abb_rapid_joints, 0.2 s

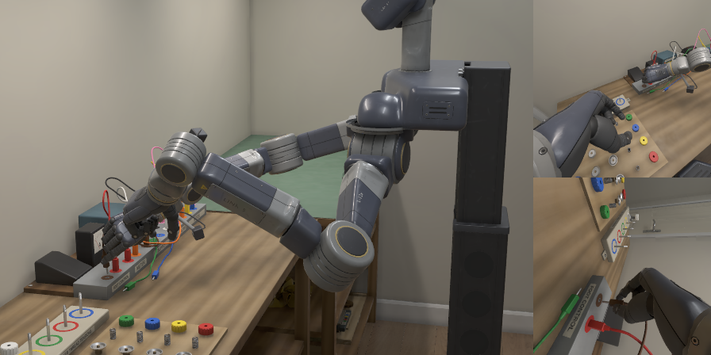R joints -6 72 -82 47 50 -26 -33, 684 159 84, 73 -2 -68, 9 99 6, 1, tips 16 35 125, 18 57 127, 7 45 62, -10 43 56, -22 42 50. L joints 80 70 -53 81 98 -91 -3, 458 401 232, -9 -49 -87, -99 17 0, 14, tips 14 -26 124, 15 -67 125, 7 -43 74, -10 -40 66, -21 -39 60. Torso joints 586. Base. Camera -70 1728 681, 23 -94 -24, -97 -24 0
T_ROB_R: MoveAbsJ [-5.6,71.7,-82.3,47.3,49.9,-25.6,-32.7], vmax, fine, tool0;
T_ROB_R: g_MoveTo 0.6;
T_ROB_R: Set_thumb [16.2,35.4,125.1];
T_ROB_R: Set_index [17.8,56.7,126.5];
T_ROB_R: Set_middle [6.5,45.2,62.1];
T_ROB_R: Set_ring [-10.1,43.1,55.7];
T_ROB_R: Set_little [-22.1,42.2,50.4];
T_ROB_L: MoveAbsJ [79.9,70.5,-52.6,80.5,98.0,-91.0,-3.0], vmax, fine, tool0;
T_ROB_L: g_MoveTo 13.7;
T_ROB_L: Set_thumb [14.5,-26.5,123.8];
T_ROB_L: Set_index [14.7,-67.2,125.0];
T_ROB_L: Set_middle [6.7,-43.1,74.2];
T_ROB_L: Set_ring [-10.0,-40.3,66.0];
T_ROB_L: Set_little [-21.1,-38.8,59.8];
Set_torso [586.4];
Set_base [0.0,0.0,0.0];

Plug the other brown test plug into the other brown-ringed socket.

T_ROB_R: MoveAbsJ [-5.6,71.8,-82.2,47.4,49.9,-25.7,-32.6], vmax, fine, tool0;
T_ROB_R: g_MoveTo 0.0;
T_ROB_R: Set_thumb [17.2,52.6,119.0];
T_ROB_R: Set_index [19.3,39.1,119.5];
T_ROB_R: Set_middle [6.4,45.1,62.6];
T_ROB_R: Set_ring [-10.6,42.7,55.4];
T_ROB_R: Set_little [-21.4,41.3,50.8];
T_ROB_L: g_MoveTo 13.5;
T_ROB_L: Set_thumb [14.6,-26.4,123.8];
T_ROB_L: Set_index [14.5,-67.2,125.1];
T_ROB_L: Set_middle [6.6,-43.2,74.4];
T_ROB_L: Set_ring [-10.0,-40.6,65.9];
T_ROB_L: Set_little [-20.8,-38.8,59.9];
Set_base [0.0,-0.1,0.0];
